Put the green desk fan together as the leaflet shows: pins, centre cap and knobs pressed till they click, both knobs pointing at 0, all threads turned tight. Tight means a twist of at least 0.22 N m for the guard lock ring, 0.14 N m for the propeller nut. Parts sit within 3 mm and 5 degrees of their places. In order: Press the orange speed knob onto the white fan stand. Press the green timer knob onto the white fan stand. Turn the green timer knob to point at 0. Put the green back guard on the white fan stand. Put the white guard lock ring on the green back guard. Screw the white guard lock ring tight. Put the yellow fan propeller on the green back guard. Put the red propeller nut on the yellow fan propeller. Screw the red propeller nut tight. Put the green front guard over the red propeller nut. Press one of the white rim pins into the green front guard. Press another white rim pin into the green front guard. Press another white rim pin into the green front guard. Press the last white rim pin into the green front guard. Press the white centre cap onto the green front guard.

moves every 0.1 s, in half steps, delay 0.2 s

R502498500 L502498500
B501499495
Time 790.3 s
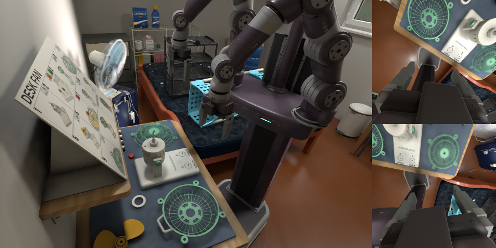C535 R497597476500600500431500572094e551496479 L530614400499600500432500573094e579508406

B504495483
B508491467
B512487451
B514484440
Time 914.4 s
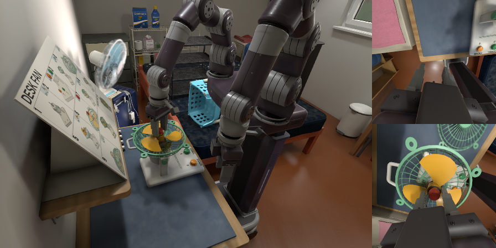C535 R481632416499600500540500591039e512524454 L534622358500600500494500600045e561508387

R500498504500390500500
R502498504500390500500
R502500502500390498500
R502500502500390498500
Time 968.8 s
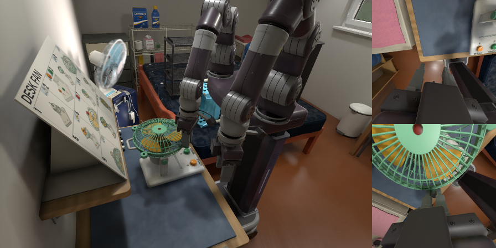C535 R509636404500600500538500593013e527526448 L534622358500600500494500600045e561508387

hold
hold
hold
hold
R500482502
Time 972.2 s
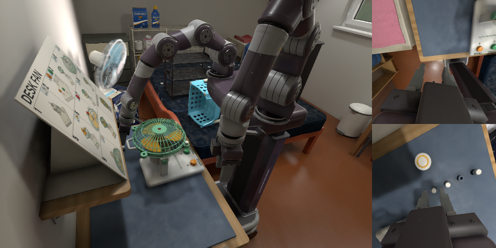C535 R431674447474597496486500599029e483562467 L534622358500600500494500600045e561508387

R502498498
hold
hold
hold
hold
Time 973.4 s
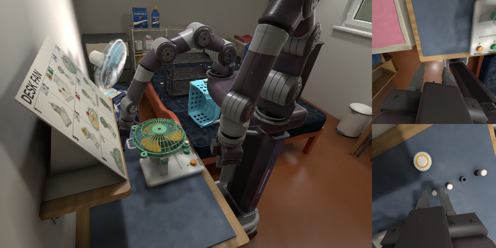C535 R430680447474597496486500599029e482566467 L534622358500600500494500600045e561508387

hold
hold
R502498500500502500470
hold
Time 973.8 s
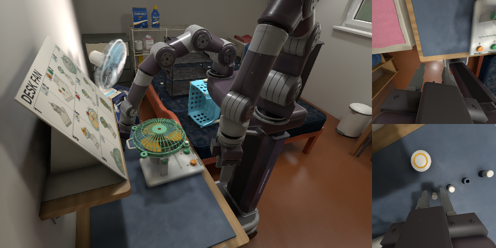C535 R430683447474597496486500599029e482570467 L534622358500600500494500600045e561508387

R502498502500500500500
R502498502
hold
hold
R502480502
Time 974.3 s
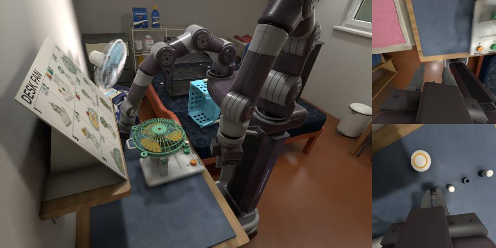C535 R430683447474597497487500599013e482571467 L534622358500600500494500600045e561508387

R504458502
R512442503
R520430501
R534408502
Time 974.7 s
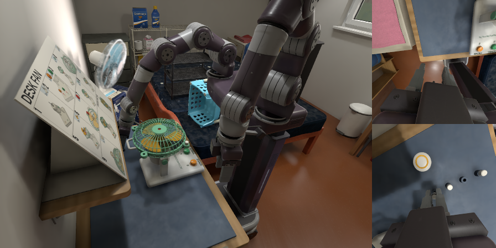C535 R431676447474596496487500599013e483563467 L534622358500600500494500600045e561508387

R546388502
R556382498
R562384493
R567388487500496498500
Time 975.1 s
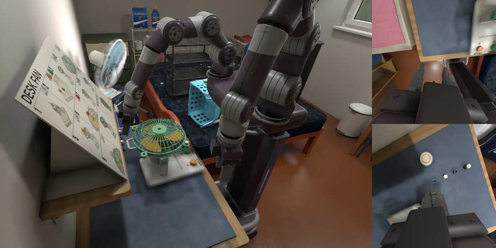C535 R440653447473596496487500599013e492541469 L534622358500600500494500600045e561508387

R571392479502490498500
R574396465502478498500
R574402453500464496500
R573412437500452496500
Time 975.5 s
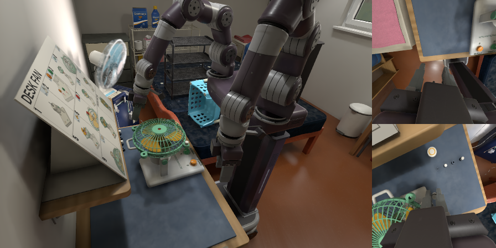C535 R452632443473596495481500598013e504526470 L534622358500600500494500600045e561508387

R570422419500446496500
R558438400500442498500
R545456386500440498500
R527482377498442498500
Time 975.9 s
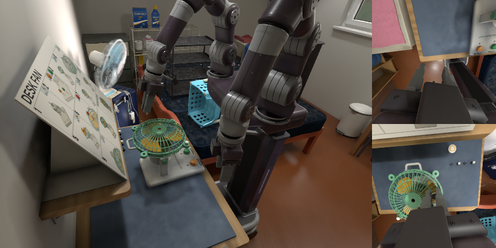C535 R469613425478596486443499582013e519512470 L534622358500600500494500600045e561508387

R513506376498444498500
R501534388498450498500
R492554404496458500500
R489562429496468500500
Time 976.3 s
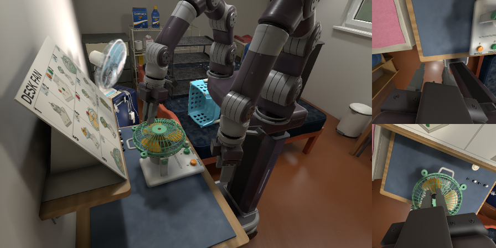C535 R473613402486597480418499557013e518516461 L534622358500600500494500600045e561508387

R492560454496478502500
R495548476
R496534490
R498516496
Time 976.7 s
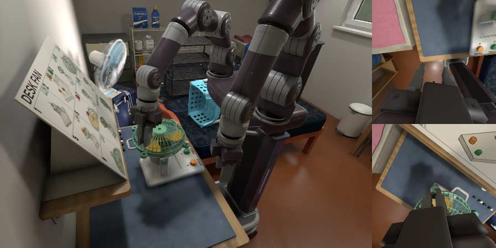C535 R470627387490597476408500538013e511532448 L534622358500600500494500600045e561508387

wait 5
R502498504
hold
R500498504
hold
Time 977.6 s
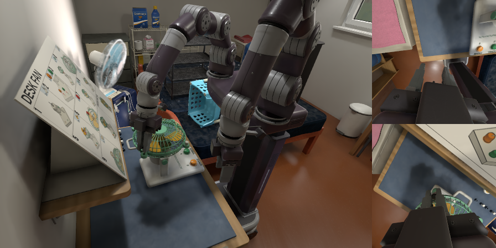C535 R470629387490596476408500538013e510533447 L534622358500600500494500600045e561508387

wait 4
R500500504
R498504506
R498506506
R498508504
R500510502
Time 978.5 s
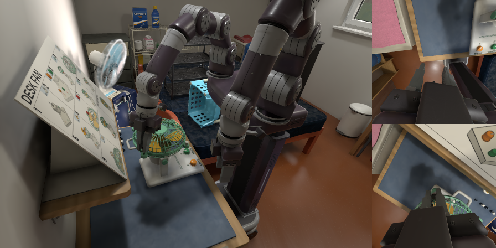C535 R470630387490596476408500538013e509534447 L534622358500600500494500600045e561508387

R502510502
R502508502
R500510502
R500512502
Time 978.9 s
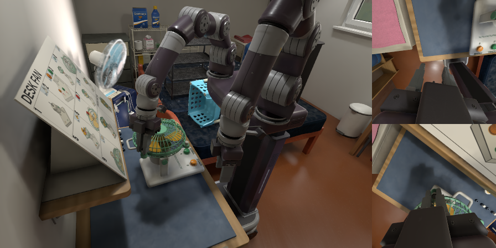C535 R470632387490597476408500538013e509535447 L534622358500600500494500600045e561508387

R500514502
R500514502
R500518502
R500518502
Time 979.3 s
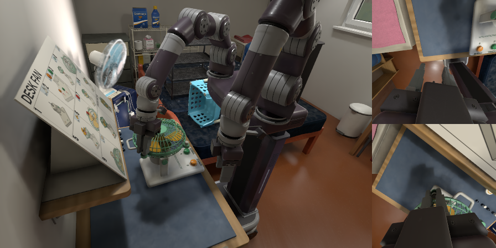C535 R470634387490596476408500538013e509536446 L534622358500600500494500600045e561508387

R500514502
hold
hold
R500504502
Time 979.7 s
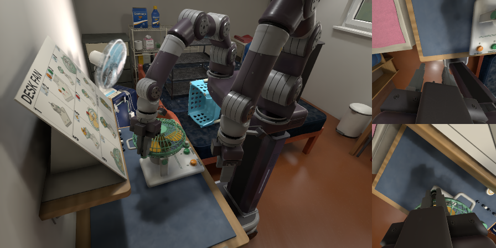C535 R470635387490596475408500538013e508537446 L534622358500600500494500600045e561508387

R502500502500500500516
R502498502
hold
R502496504
hold
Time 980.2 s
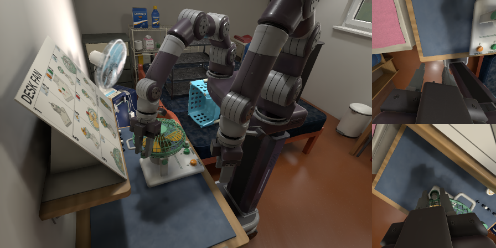C535 R469635387490596475408500538029e509537446 L534622358500600500494500600045e561508387

hold
hold
R502482502
R502464506
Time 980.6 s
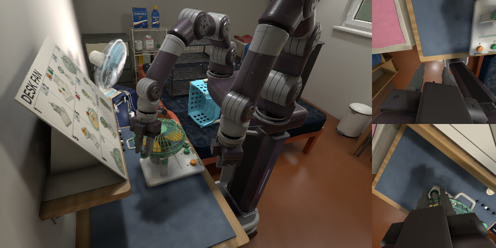C535 R470635387490596475408500538029e509536446 L534622358500600500494500600045e561508387

R505446522502500500500
R508436540504500498500
R505438566
R502448590504500498500
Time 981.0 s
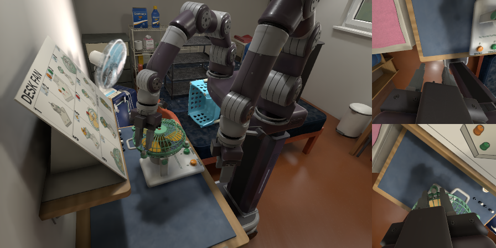C535 R470624391490597476408500538029e511528451 L534622358500600500494500600045e561508387

R493466610506500496500
R483484621508500496500
R472506627510500494500
R464518625510500494500
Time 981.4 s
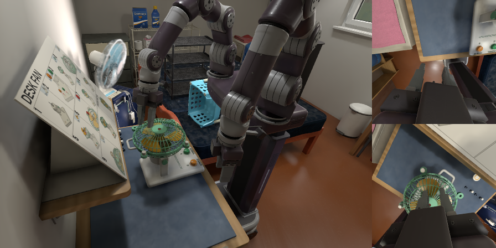C535 R469617410491597478408500538029e513520461 L534622358500600500494500600045e561508387

R457530620510498496500
R451538614510498496500
R445546608510500496500
R439550603510500496500
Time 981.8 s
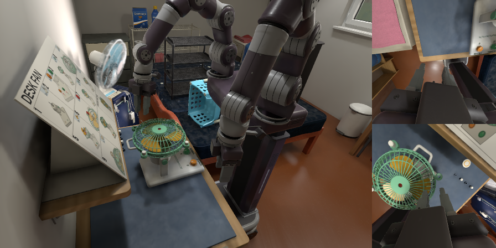C535 R458622438495599485407501537029e506519473 L534622358500600500494500600045e561508387

R434556597510500498500
R430562591510500498500
R428568583510500498500
R427572575510500498500
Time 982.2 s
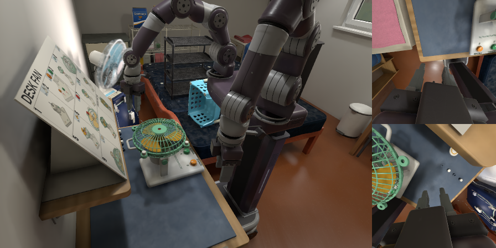C535 R446633456497599490407501537029e496525479 L534622358500600500494500600045e561508387

R429580567510500498500
R429588559508500500500
R438594547506500500500
R450594536506500500500
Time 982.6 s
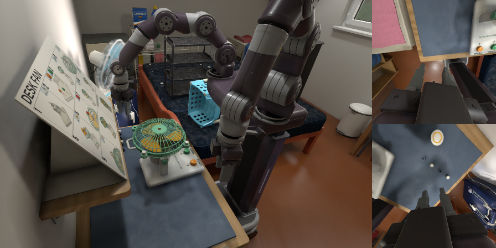C535 R428652473500600497407501537029e479548485 L534622358500600500494500600045e561508387

R465584524
R479572515
R492554508
R498536502
